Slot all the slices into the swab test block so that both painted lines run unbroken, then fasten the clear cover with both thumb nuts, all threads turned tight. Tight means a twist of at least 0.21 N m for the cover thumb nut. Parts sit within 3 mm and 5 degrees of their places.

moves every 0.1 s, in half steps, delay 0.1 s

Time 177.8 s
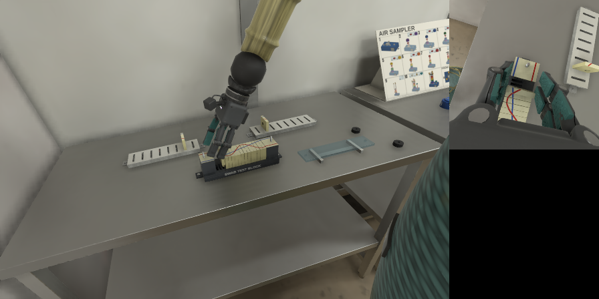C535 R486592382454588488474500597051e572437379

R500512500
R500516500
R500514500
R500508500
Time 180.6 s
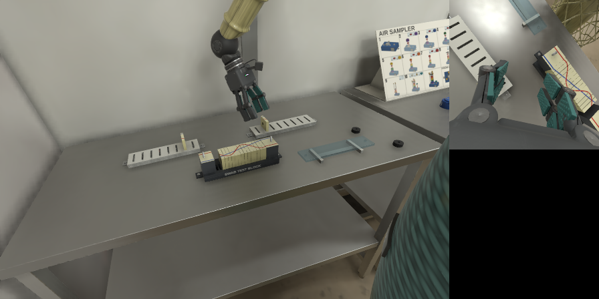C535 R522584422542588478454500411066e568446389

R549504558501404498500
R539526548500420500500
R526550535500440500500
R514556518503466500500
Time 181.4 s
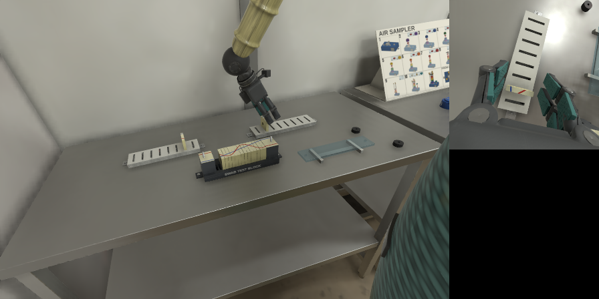C535 R533596435546588512526500403066e567448392

R500500500
R500500500500500500460
R500500500500500500460
R500500500500500500460
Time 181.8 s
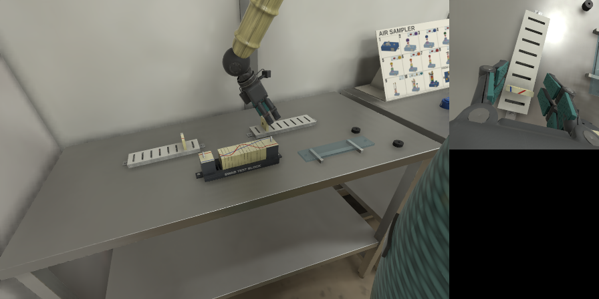C535 R533596435546588513526500403056e567448392

R500500500500500500460
R498496499500500500490
R498476499500500500490e520490498
R500448497500500500490
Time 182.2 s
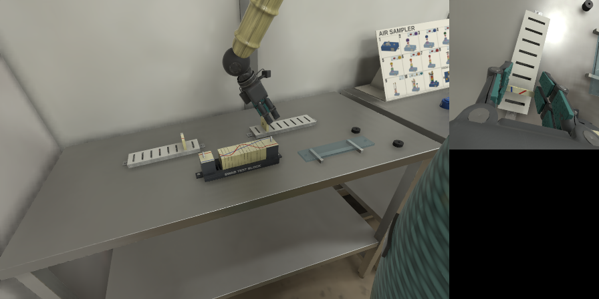C535 R533595436546588513526500403051e569447392

R498414493500508500500
R489394484500520500500
R471418465498552499500e510476475
R455458447498584499500e477500490
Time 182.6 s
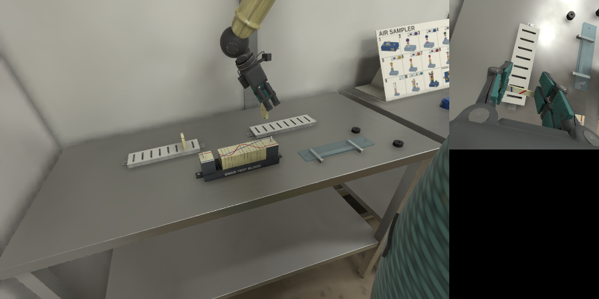C535 R531577433546588507514501401051e576439385

R444488441498596499500e462510496
R442496437497598500500e468512498
R445498434497600500500e478506498
R445498437497602500500e491500495
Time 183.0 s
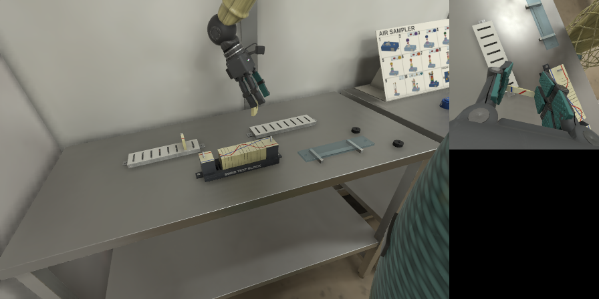C535 R520574420540588475445501416051e569441383

R444500439499600502500e499492489
R441500439499600502500
R444498439499600502500
R444498439499600502500
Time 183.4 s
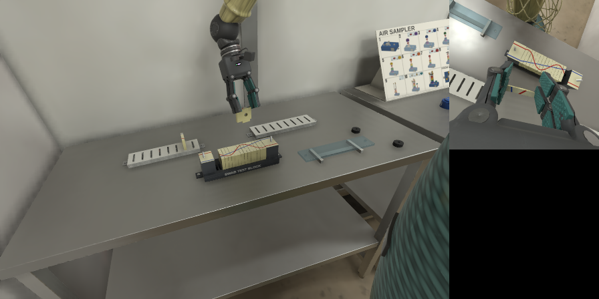C535 R507574406511588454403500477051e569437378

R443500440499600502500
R443500443500602500500
R443500443500602500500
R446500443499600502500
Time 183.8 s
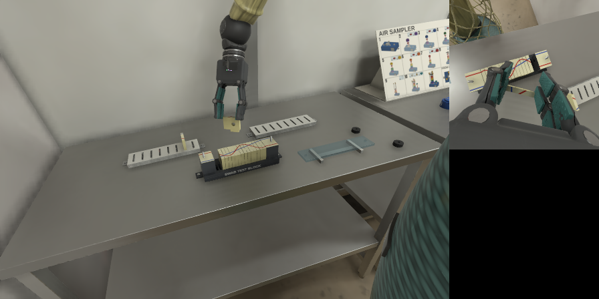C535 R497574395481588457409500542051e569432370

R447500444499598502500
R451506449500592500500
R468526463500564500500
R485540481502534501500
